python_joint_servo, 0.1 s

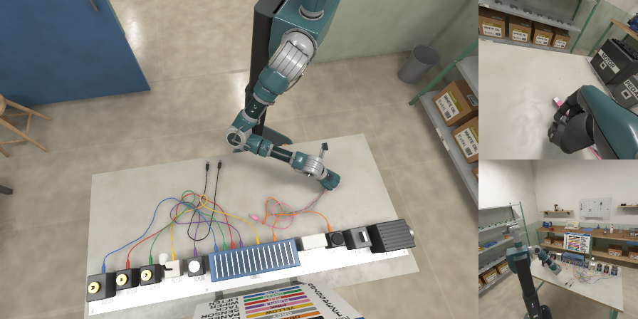R joints -20 31 5 112 41 -53 5, 399 -247 30, -1 24 -97, 100 6 0, 5, tips 16 32 123, 16 61 124, 6 44 73, -10 40 65, -21 39 58. Torso joints 807. Base. Camera 224 -774 1142, -19 34 -92, 87 50 1
arm.servo_j([-0.354, 0.542, 0.083, 1.955, 0.720, -0.924, 0.090])
arm.gripper.move(0.005)
arm.move_thumb(0.016, 0.032, 0.123)
arm.move_index(0.016, 0.061, 0.124)
arm.move_middle(0.006, 0.044, 0.073)
arm.move_ring(-0.010, 0.040, 0.065)
arm.move_little(-0.021, 0.039, 0.058)
torso.move(0.807)
base.move(0.000, 0.000, 0.000)

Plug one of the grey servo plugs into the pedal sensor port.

arm.servo_j([-0.346, 0.520, 0.055, 1.942, 0.664, -0.911, 0.091])
arm.gripper.move(0.007)
arm.move_thumb(0.015, 0.032, 0.123)
arm.move_index(0.015, 0.061, 0.124)
arm.move_middle(0.006, 0.043, 0.073)
arm.move_little(-0.021, 0.039, 0.059)
